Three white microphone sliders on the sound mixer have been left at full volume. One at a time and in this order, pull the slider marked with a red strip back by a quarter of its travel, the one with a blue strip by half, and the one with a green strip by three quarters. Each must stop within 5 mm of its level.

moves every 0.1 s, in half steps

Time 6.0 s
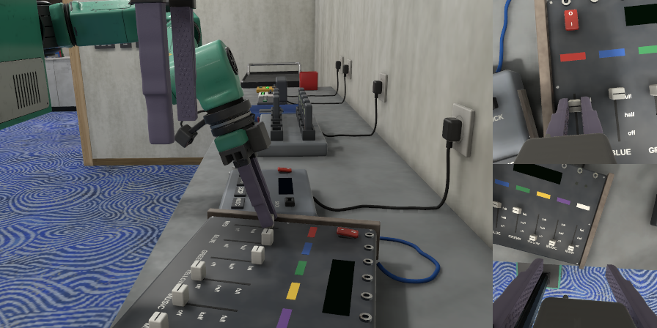C516 R481522344500600500491500400080e408460329 L503572409533594491474500404015e459496482

L490498507
hold
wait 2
L499498503499500498517
hold
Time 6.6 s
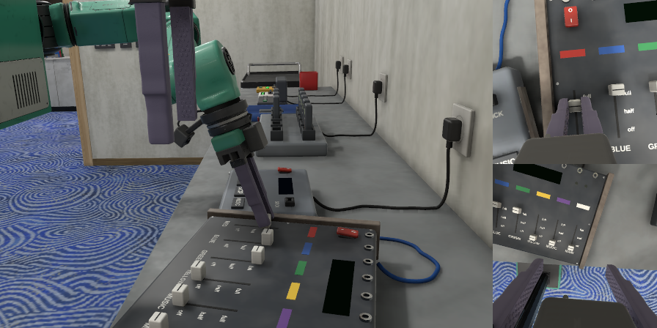C516 R481522344500600500491500400080e408460329 L502572409533594491474500404015e459496483

hold
hold
hold
hold
L498492501
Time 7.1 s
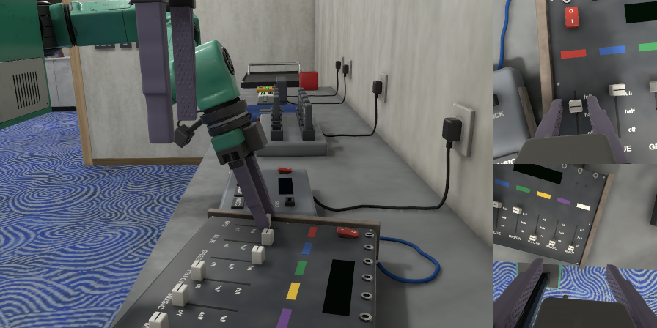C516 R481522344500600500491500400080e408460329 L503572409533594491474500404032e459496483

L497478503
L498464496
R497498503 L499458483
L498466466
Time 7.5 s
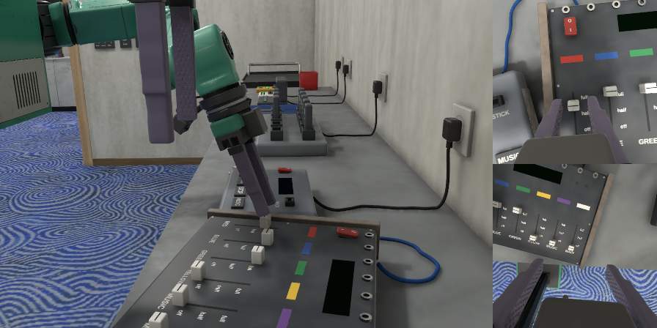C516 R481522344500600500491500400080e408460329 L503565407534594491474500404032e459493482

L498482446e504490446
L500502445
L500520456
L498532475
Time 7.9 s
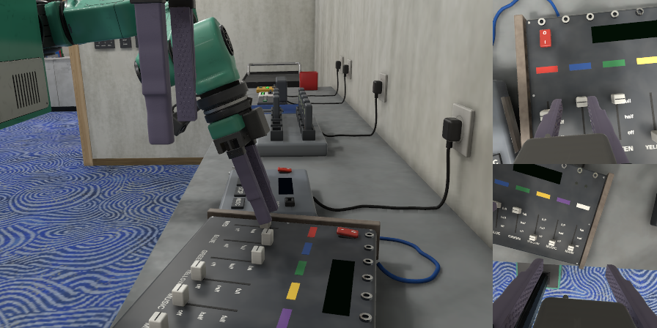C516 R481522344500600500491500400080e408460329 L503565396533594492474501404032e460493471

L497538493
L499530503
hold
L496502502
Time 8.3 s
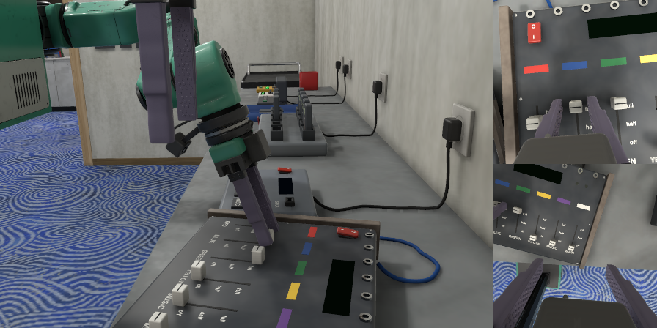C516 R481522344500600500491500400080e408460329 L503572395533594491474500404032e460497469

hold
hold
L499498503500500500468
hold
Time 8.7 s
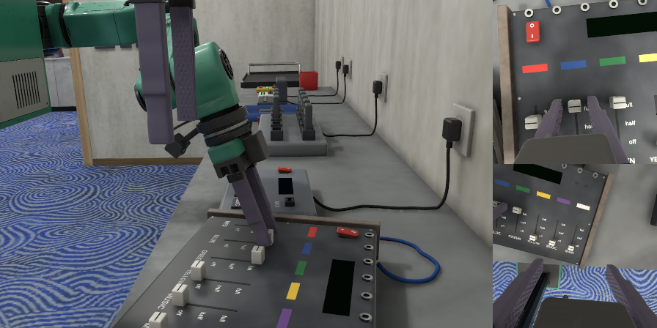C516 R481522344500600500491500400080e408460329 L503572395533594491474500404032e460497469

hold
hold
hold
hold
L493498505
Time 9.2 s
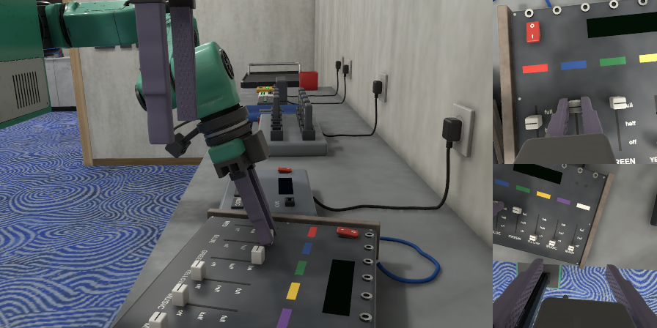C516 R481522344500600500491500400080e408460329 L503572395533594491474500404015e460497469

L485498506
L477498508
L472498510
L472498510
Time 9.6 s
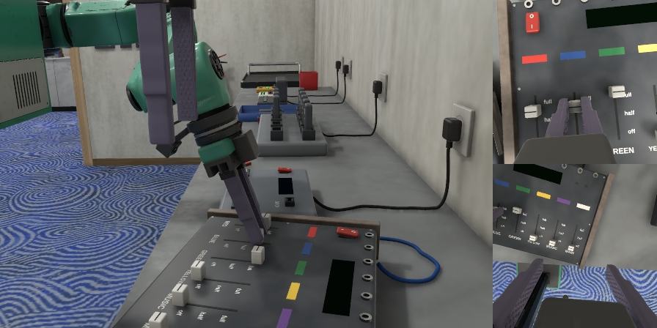C516 R481522344500600500491500400080e408460329 L499572396533594491474500404015e460497472

L477498508
L485498506
hold
hold
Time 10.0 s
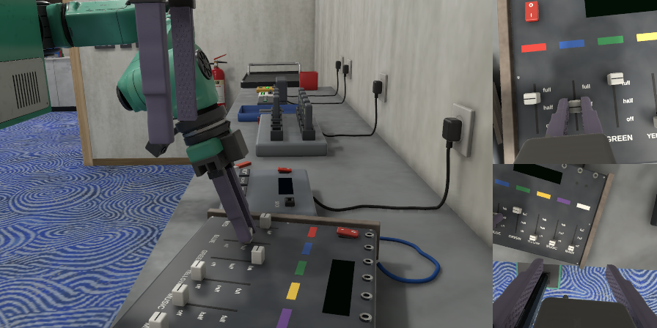C516 R481522344500600500491500400080e408460329 L496572397533594491474500404015e460496473

hold
L499498503500500500517
hold
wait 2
L496490502
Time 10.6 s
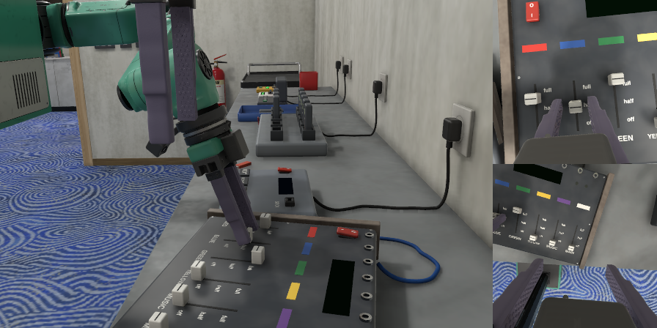C516 R481522344500600500491500400080e408460329 L496572397533594491474500404032e460496473

L496476502
L500464496e498480496
L503458483e498478481
L506466464e497486464
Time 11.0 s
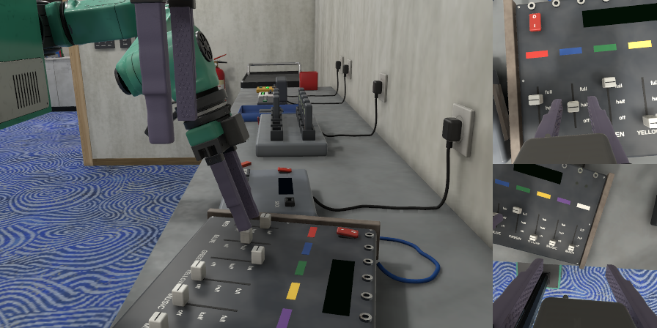C516 R481522344500600500491500400080e408460329 L496565395533594491474500404032e460493472

L511484445
L513502442
L510520454
L506532473
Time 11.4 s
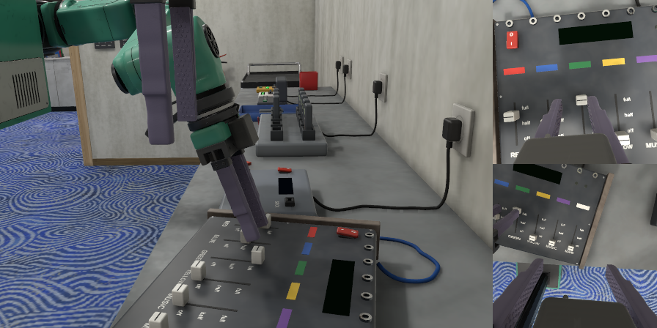C516 R481522344500600500491500400080e408460329 L499564384533594492474501403032e458495459

L500540491
L496532502
hold
hold
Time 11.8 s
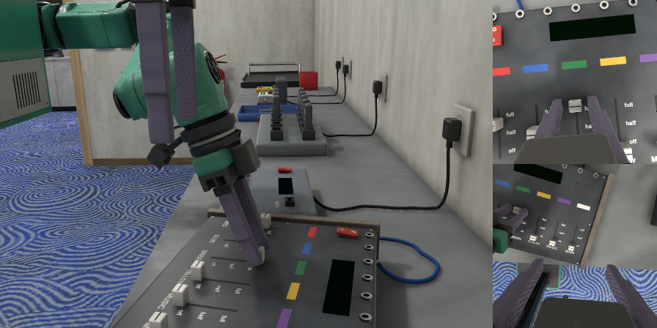C516 R481522344500600500491500400080e408460329 L499572382533594491474500404032e458499457

L499498503
hold
L499498503500500500468
hold
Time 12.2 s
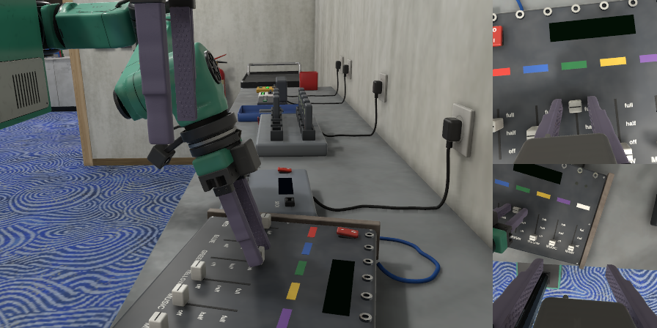C516 R481522344500600500491500400080e408460329 L499572382533594491474500404032e458499457

hold
hold
hold
hold
L493498505
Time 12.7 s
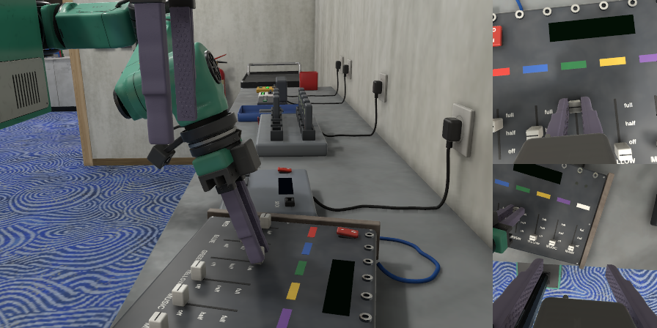C516 R481522344500600500491500400080e408460329 L499572382533594491474500404015e458499457

L485498506
L475498509
L468498512
L466498513e502490514
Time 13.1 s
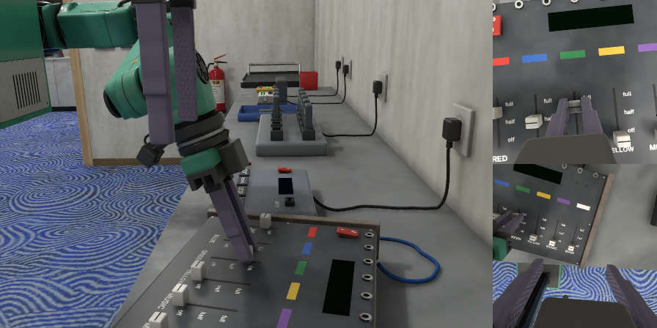C516 R481522344500600500491500400080e408460329 L495572383533594491474500404015e459498460

L468498512e501490508
L472498510
L478498510
L487498506
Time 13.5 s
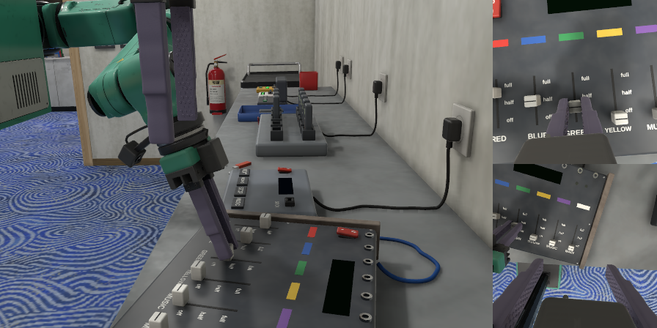C516 R481522344500600500491500400080e408460329 L489572385533594491474500404015e459496462

L495498504
hold
hold
L497498503500500500517
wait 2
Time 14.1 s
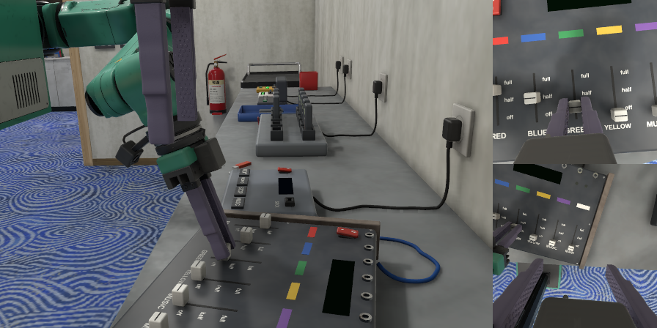C516 R481522344500600500491500400080e408460329 L488572385533594491474500404020e459496462

hold
L498496501
L498480501
L495458502
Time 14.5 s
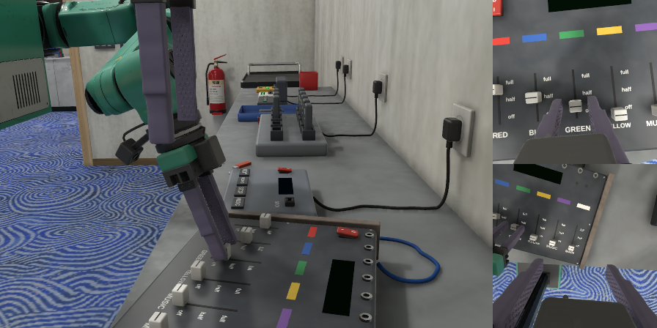C516 R481522344500600500491500400080e408460329 L488570385533594491474500404032e459496462

L491434504
L487420506
L485426506e495462504
L487442506
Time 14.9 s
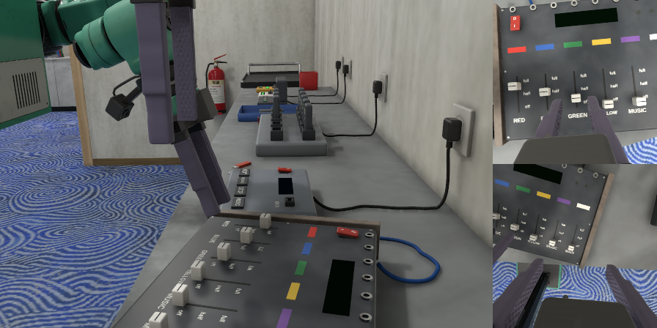C516 R481522344500600500491500400080e408460329 L486555386534594491474500404032e459488465

L493468503
L496490502
hold
hold
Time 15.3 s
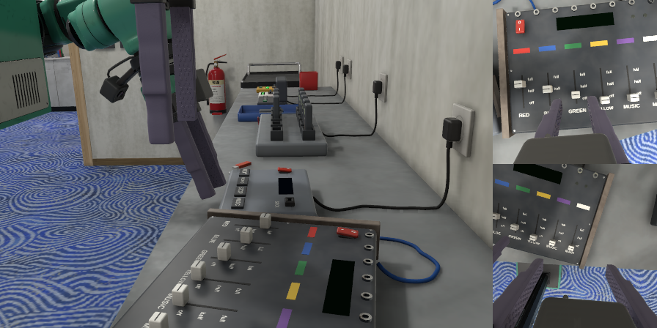C516 R481522344500600500491500400080e408460329 L485551386533594491474500404032e458486465

hold
hold
hold
hold
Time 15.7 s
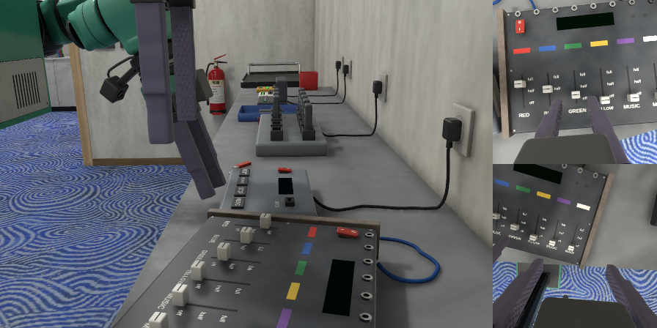C516 R481522344500600500491500400080e408460329 L485551386533594491474500404032e458486465

hold
hold
hold
hold
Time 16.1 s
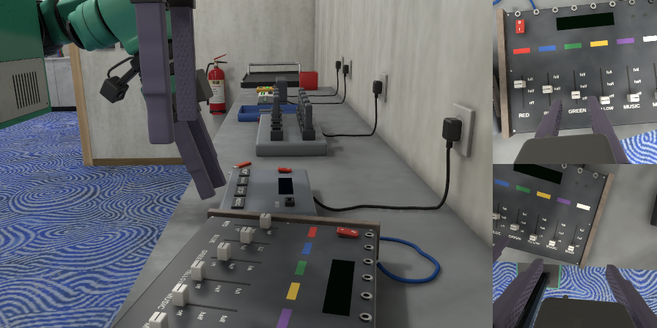C516 R481522344500600500491500400080e408460329 L485551386533594491474500404032e458486465

done
